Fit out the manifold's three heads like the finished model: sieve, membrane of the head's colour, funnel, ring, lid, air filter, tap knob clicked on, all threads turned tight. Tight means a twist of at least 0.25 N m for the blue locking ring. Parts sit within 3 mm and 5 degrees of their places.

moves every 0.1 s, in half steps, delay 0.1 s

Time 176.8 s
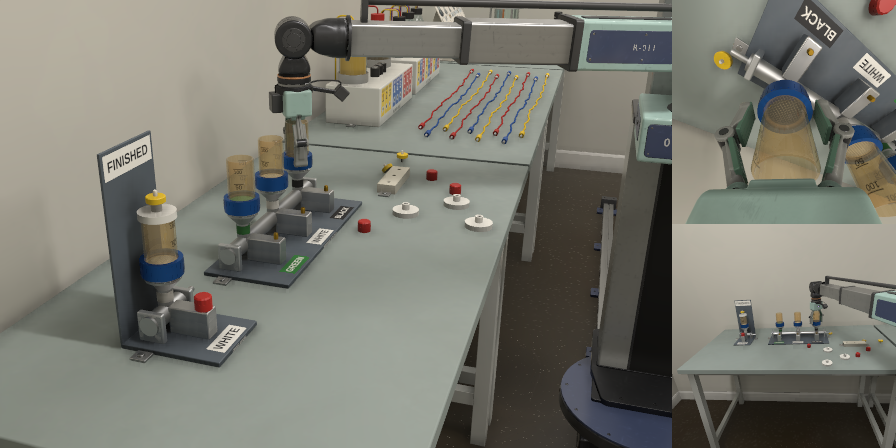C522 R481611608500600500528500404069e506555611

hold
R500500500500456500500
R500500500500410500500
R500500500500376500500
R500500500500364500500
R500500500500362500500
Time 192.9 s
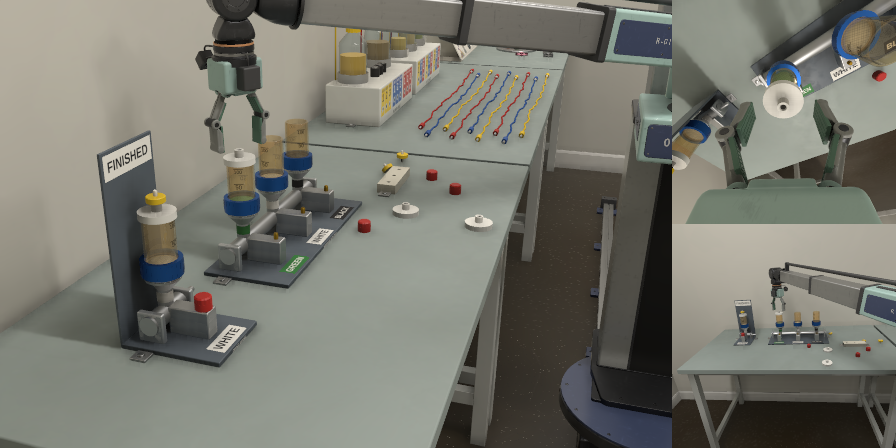C522 R463584550500600500575500567072e488530558

R623506545500486500500
R643538551500484500500
R648554555500480500500
R650560555500478500500
R650562555500478500500
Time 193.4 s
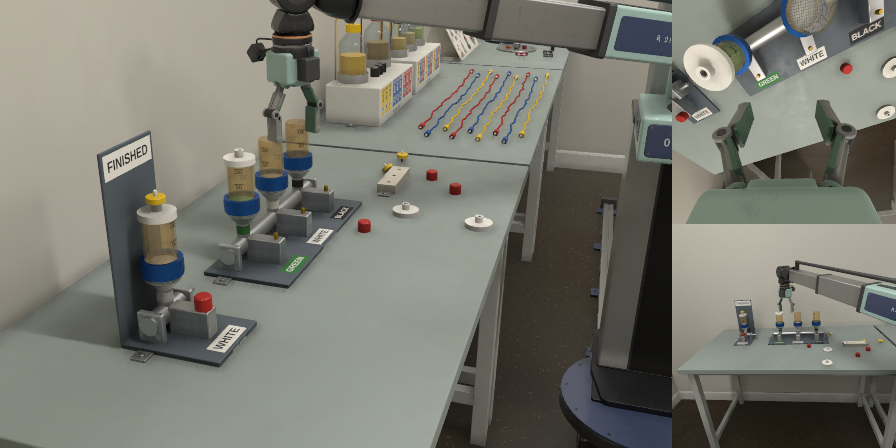C522 R490588560500600500566500575072e517536569

R648562555500478500500
R649562553500476498500
R649564553500476498500
R649562553500476498500
R648562555500476500500
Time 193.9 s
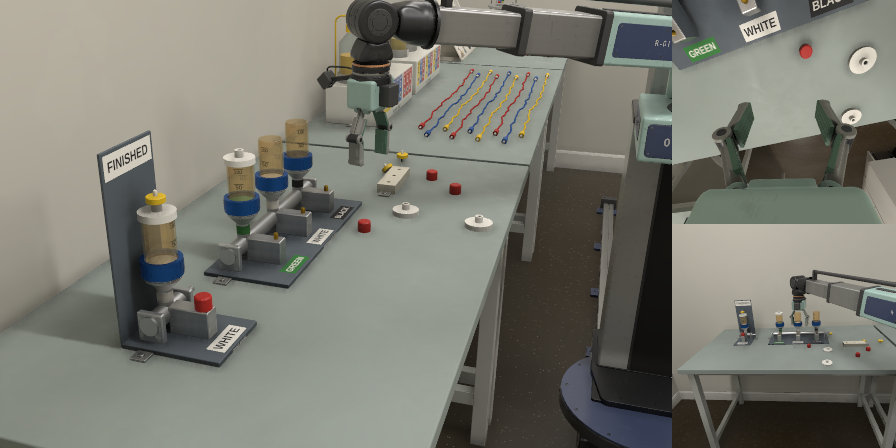C522 R522601571500600500553500585072e548548580

R650562555500478500500
R650562555500478500500
R648562555502480500500
R641568551502482498500
R629570547500486498500
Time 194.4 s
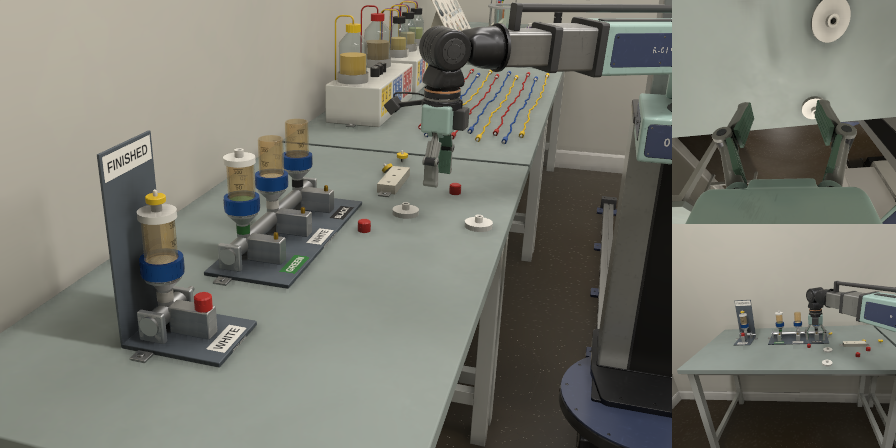C522 R553614583499600500538500592073e580560591

R597570534500490498500
R563562523500492500500
R529542510
hold
hold
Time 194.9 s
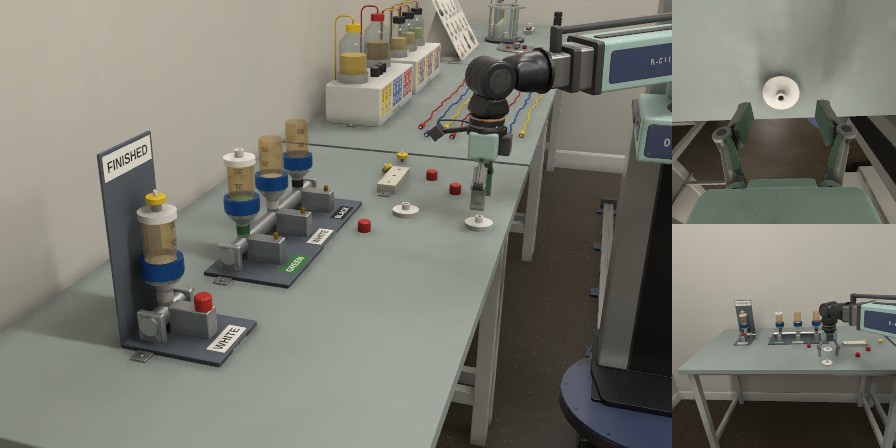C522 R570627588500600500532500595073e594569596

hold
R500500500
hold
R498512498
R493532493
R491546492
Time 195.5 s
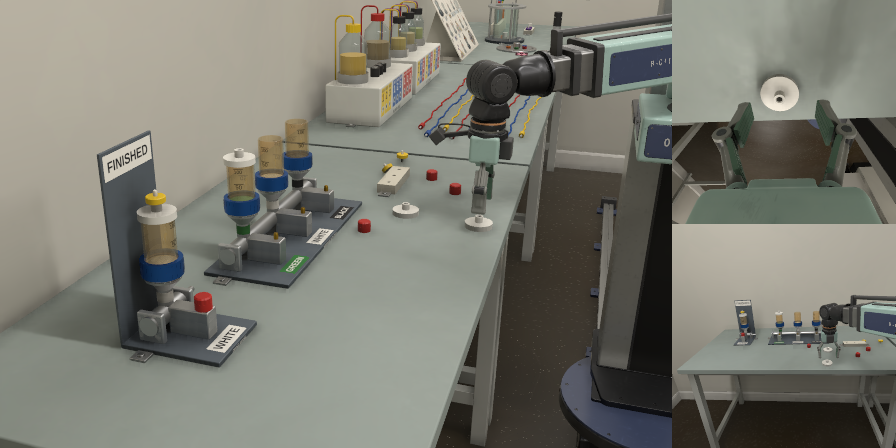C522 R570629588500600500532500595072e593570596

R493548493
R496536497
R498520500
R500508500
hold
